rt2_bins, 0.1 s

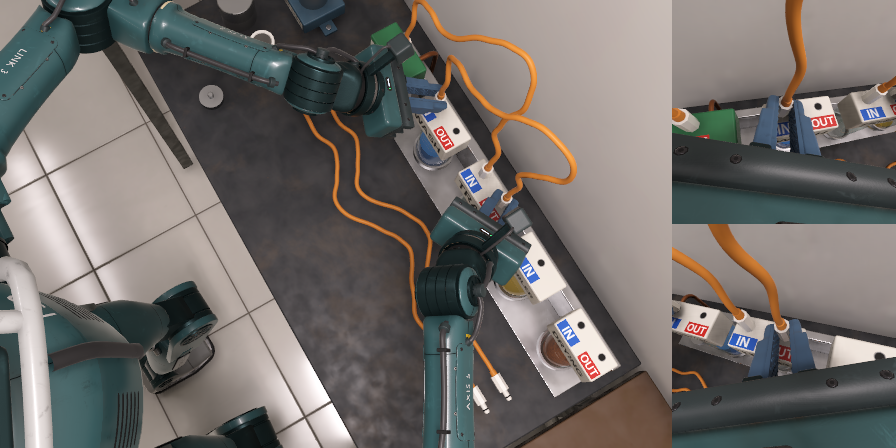R 635 -42 185, 72 34 -60, 43 -90 1, 13. L 634 131 190, 76 -25 -60, -34 -94 -4, 13. Base. Camera 320 -148 1140, 11 20 -97, 87 -50 0

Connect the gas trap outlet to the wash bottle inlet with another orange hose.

0 128 128 128 128 128 128 255 128 128 127 128 128 128 255 128 128 128
